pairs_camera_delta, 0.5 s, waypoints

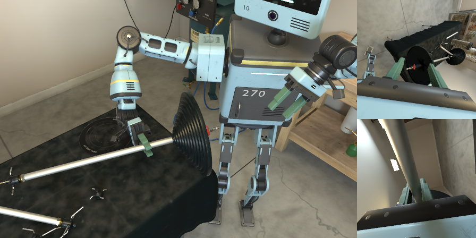R -104 107 1009, 47 55 -69, 7 76 65, 22. L 295 -27 841, -57 71 42, -78 -31 -54, 62. Camera 959, 1 -74 -68

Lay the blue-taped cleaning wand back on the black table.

R: position x=-38 y=+22 z=+48 rotation rx=+7.2 ry=+2.5 rz=-3.1 grip=-22 | L: position x=+1 y=+0 z=+0
